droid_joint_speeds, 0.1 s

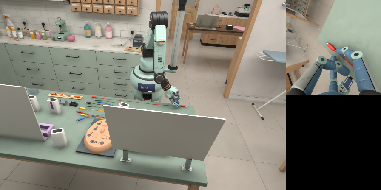R joints -16 32 133 97 37 12, 313 259 30, 1 64 -76, 0 -76 -64, 26, tips 0 29 102, 15 9 147, -15 9 146. Torso joints 284. Base. Camera 1378 95 755, -84 -8 -54, -12 99 4

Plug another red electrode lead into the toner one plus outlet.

[-0.10, 0.14, -0.04, 0.24, -0.01, -0.18, 0.82, 0.000, 0.000, 0.000, 0.000, 0.000, 0.000, 0.000, 0.000, 0.000, 0.000, 0.000, 0.000, 0.00]
